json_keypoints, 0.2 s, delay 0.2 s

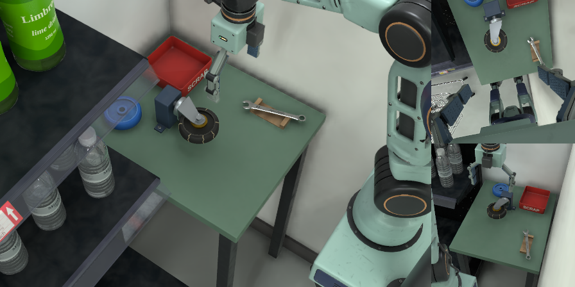R 429 -53 305, 0 0 -100, 0 -100 0, 138. Camera 5 673 1287, 30 -47 -83, -83 -56 2
{"arm": {"points": [429.2, -52.9, 425.0, 429.3, 26.1, 305.0, 429.3, -131.9, 305.0]}}

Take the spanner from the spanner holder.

{"arm": {"points": [427.2, -67.1, 412.0, 424.7, 11.0, 291.5, 428.8, -146.9, 292.6]}}
